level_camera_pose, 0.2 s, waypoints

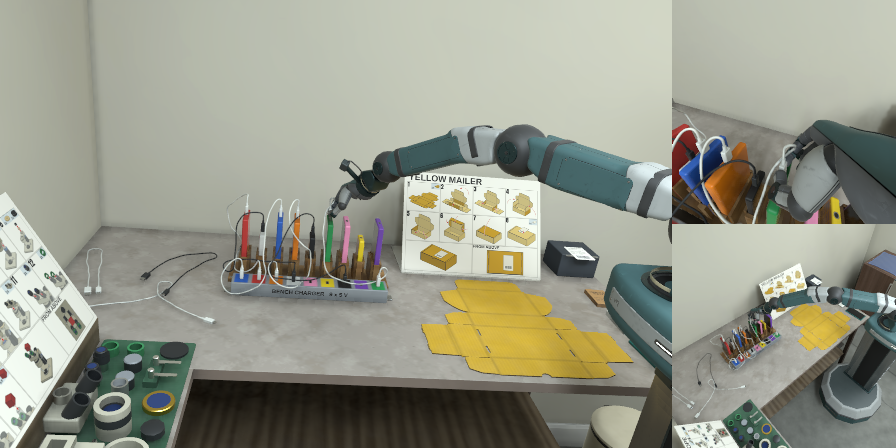R 32 524 1392, -55 83 -8, -1 9 100, 1, tips 18 35 108, 18 59 108, 7 45 62. Base. Camera 707, 4 37 93, 100 -10 0
R508631598445583492499509600001t500500500i500500500m500500500 B500500500

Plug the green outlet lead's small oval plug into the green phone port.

R508632598445583492499508600001t503524483i506479484 B500500501
